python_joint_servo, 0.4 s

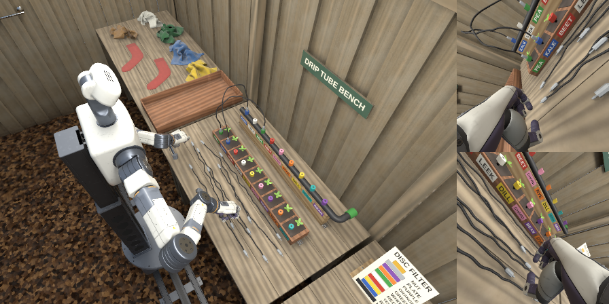R joints 20 85 -66 132 0 -64 76, 380 -405 904, 7 -36 -93, 100 -3 8, 11, tips 17 28 106, 17 65 108, 6 44 74, -10 40 66, -21 39 60. L joints 2 20 -55 130 -37 -108 42, 348 137 898, 5 41 -91, -99 -10 -10, 12, tips 18 -28 106, 17 -66 107, 6 -44 74, -10 -41 66, -22 -39 60. Torso joints 786. Base. Camera 95 -919 2204, 28 53 -80, 88 -48 -1
right.servo_j([0.350, 1.491, -1.153, 2.307, -0.003, -1.122, 1.328])
right.gripper.move(0.011)
right.move_thumb(0.017, 0.028, 0.106)
right.move_index(0.017, 0.065, 0.108)
right.move_middle(0.006, 0.044, 0.074)
right.move_ring(-0.010, 0.040, 0.066)
right.move_little(-0.021, 0.039, 0.060)
left.servo_j([0.029, 0.350, -0.968, 2.267, -0.652, -1.891, 0.737])
left.gripper.move(0.012)
left.move_thumb(0.018, -0.028, 0.106)
left.move_index(0.017, -0.066, 0.107)
left.move_middle(0.006, -0.044, 0.074)
left.move_ring(-0.010, -0.041, 0.066)
left.move_little(-0.022, -0.039, 0.060)
torso.move(0.786)
base.move(0.000, 0.000, 0.000)

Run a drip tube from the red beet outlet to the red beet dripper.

right.servo_j([0.313, 1.528, -1.192, 2.270, -0.095, -1.077, 1.270])
right.gripper.move(0.012)
right.move_thumb(0.018, 0.028, 0.107)
left.servo_j([-0.023, 0.309, -0.949, 2.254, -0.710, -1.877, 0.615])
left.move_ring(-0.010, -0.041, 0.065)
left.move_little(-0.021, -0.039, 0.060)
